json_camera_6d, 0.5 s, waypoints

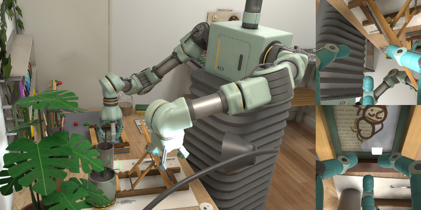R -195 143 1358, -1 97 26, 98 7 -21, 33, tips 0 -26 145, 21 12 144, -20 11 144. L 36 129 994, 9 41 91, -93 37 -8, 61, tips 0 39 147, 33 -19 146, -33 -19 146. Base. Camera 763, 6 -91 -42
{"right": {"position": [-0.195, 0.143, 1.358], "rotation": [0.217, -0.252, 0.943, 0.976, 0.069, -0.206], "gripper": 0.033, "thumb": [0.000, -0.026, 0.145], "index": [0.021, 0.012, 0.144], "middle": [-0.020, 0.011, 0.144]}, "left": {"position": [0.036, 0.129, 0.994], "rotation": [0.366, 0.834, -0.413, -0.927, 0.368, -0.077], "gripper": 0.061, "thumb": [0.000, 0.039, 0.147], "index": [0.033, -0.019, 0.146], "middle": [-0.033, -0.019, 0.146]}, "base": [0.000, 0.000, 0.000]}

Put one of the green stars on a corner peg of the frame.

{"right": {"position": [-0.230, 0.038, 1.520], "rotation": [-0.371, -0.384, 0.846, 0.927, -0.112, 0.357], "gripper": 0.047, "thumb": [0.000, -0.031, 0.146], "index": [0.027, 0.016, 0.147], "middle": [-0.028, 0.016, 0.147]}, "left": {"position": [0.036, 0.128, 0.995], "rotation": [0.365, 0.834, -0.413, -0.927, 0.367, -0.078], "gripper": 0.061, "thumb": [0.000, 0.039, 0.147], "index": [0.033, -0.019, 0.146], "middle": [-0.034, -0.020, 0.146]}, "base": [0.000, 0.000, 0.000]}
